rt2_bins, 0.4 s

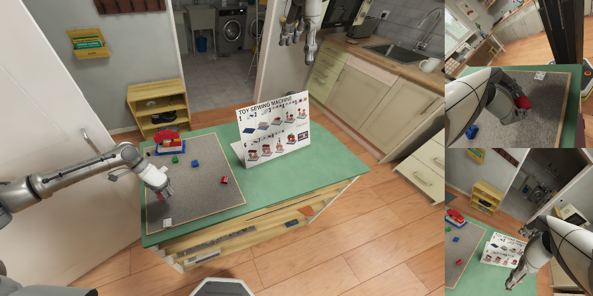R 584 -144 590, 0 0 -100, 99 16 0, 104, tips 9 -10 133, 25 112 135, 6 113 135, -11 113 131. L 473 274 59, 0 0 -100, 35 94 0, 26, tips 15 -29 134, 26 -70 135, 7 -71 135, -11 -44 65. Base. Camera 135 4 735, 67 3 -74, 4 -100 0

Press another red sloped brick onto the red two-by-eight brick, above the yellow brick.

0 128 128 128 128 128 128 0 128 128 128 128 128 128 128 128 128 128 128 128 180 127 159 128 128 217 229 128 128 128 128 128 128 128 128 128 128 127 126 128 128 128
